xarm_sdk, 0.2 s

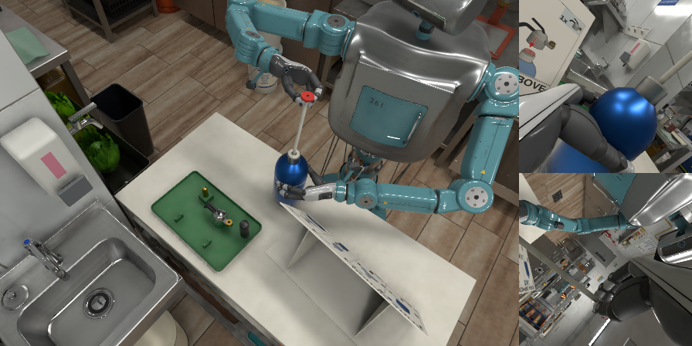R 406 -187 427, 79 62 0, -62 79 -4, 5, tips 16 36 125, 24 55 126, 7 58 125. L 428 -185 137, -33 -94 -12, -94 33 2, 95, tips 15 10 124, 21 -100 125, 5 -99 126. Camera 1001 -14 1030, -50 -24 -83, -46 89 2
right.set_servo_cartesian([406.3, -187.4, 427.3, -91.7, 87.6, -53.5])
right.set_gripper_position(47)
right.move_thumb(15.5, 36.4, 124.5)
right.move_index(24.1, 55.2, 126.0)
right.move_middle(6.7, 58.3, 124.5)
left.set_servo_cartesian([428.0, -184.5, 137.3, 173.0, -82.8, -102.2])
left.set_gripper_position(837)
left.move_thumb(15.1, 9.6, 123.8)
left.move_index(20.6, -100.5, 125.4)
left.move_middle(4.6, -99.4, 126.3)

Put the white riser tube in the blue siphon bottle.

right.set_servo_cartesian([406.2, -187.4, 425.2, -92.6, 87.6, -54.3])
right.set_gripper_position(0)
right.move_thumb(17.8, 46.5, 121.4)
right.move_index(23.2, 49.5, 123.7)
right.move_middle(6.3, 54.4, 122.8)
left.set_servo_cartesian([428.0, -185.0, 136.6, 175.5, -82.9, -104.7])
left.set_gripper_position(703)
left.move_thumb(11.1, -31.4, 125.8)
left.move_index(20.6, -79.5, 128.4)
left.move_middle(5.6, -81.4, 126.3)
